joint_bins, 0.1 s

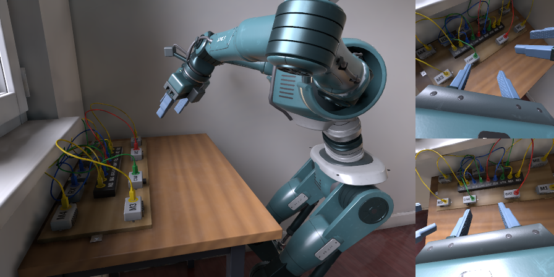R joints 100 29 -88 115 64 -77 71, 490 -18 995, 60 22 -77, 34 -94 -1, 60. L joints 117 56 -105 128 78 -55 46, 456 123 998, 54 -36 -76, -56 -83 0, 60. Torso joints 313. Base. Camera 342 861 1155, 2 -95 -30, -100 -2 0

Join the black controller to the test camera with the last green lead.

128 128 128 129 128 128 128 139 128 128 128 128 128 128 128 139 128 128 128 128
